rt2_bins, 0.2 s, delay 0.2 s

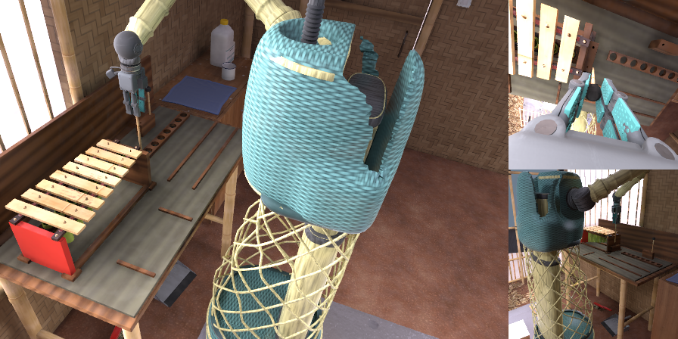R 611 -39 330, 0 -1 -100, -5 -100 1, 22. Base. Camera -59 1007 1084, 16 -75 -64, -95 -28 10

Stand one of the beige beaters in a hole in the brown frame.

0 127 130 122 128 128 128 217 128 128 128
